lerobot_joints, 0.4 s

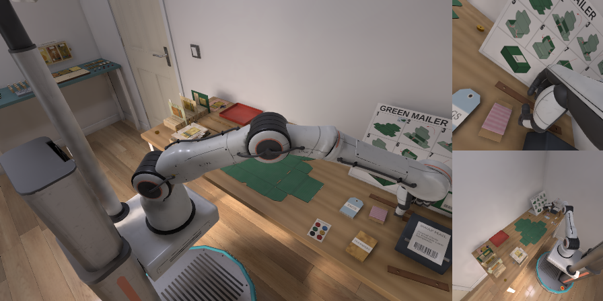R joints 56 61 53 27 59 -94, 606 -577 14, 3 0 -100, 100 -1 3, 14, tips 24 41 155, 24 92 157, 9 62 105, -14 57 94, -30 56 84. Torso joints 477. Base. Camera -173 -557 749, 55 58 -60, 67 -74 -10
{"j1.pos": 55.9, "j2.pos": 61.2, "j3.pos": 52.7, "j4.pos": 26.5, "j5.pos": 58.6, "j6.pos": -94.4, "grip.pos": 11, "thumb_x.pos": 24.3, "thumb_y.pos": 41.2, "thumb_z.pos": 155.0, "index_x.pos": 24.3, "index_y.pos": 92.0, "index_z.pos": 156.7, "middle_x.pos": 8.9, "middle_y.pos": 61.7, "middle_z.pos": 105.5, "ring_x.pos": -13.9, "ring_y.pos": 56.9, "ring_z.pos": 93.7, "little_x.pos": -30.3, "little_y.pos": 55.5, "little_z.pos": 84.4, "t1.pos": 476.7, "forward.pos": 0.0, "left.pos": 0.0, "turn_left.pos": 0.0}

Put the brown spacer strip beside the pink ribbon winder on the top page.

{"j1.pos": 55.9, "j2.pos": 62.2, "j3.pos": 52.5, "j4.pos": 27.2, "j5.pos": 58.0, "j6.pos": -94.9, "grip.pos": 11, "thumb_x.pos": 24.3, "thumb_y.pos": 41.1, "thumb_z.pos": 155.0, "index_x.pos": 24.1, "index_y.pos": 92.2, "index_z.pos": 156.8, "middle_x.pos": 8.9, "middle_y.pos": 61.8, "middle_z.pos": 105.6, "ring_x.pos": -14.0, "ring_y.pos": 56.9, "ring_z.pos": 94.3, "little_x.pos": -30.2, "little_y.pos": 55.6, "little_z.pos": 85.1, "t1.pos": 476.7, "forward.pos": 0.0, "left.pos": 0.0, "turn_left.pos": 0.0}
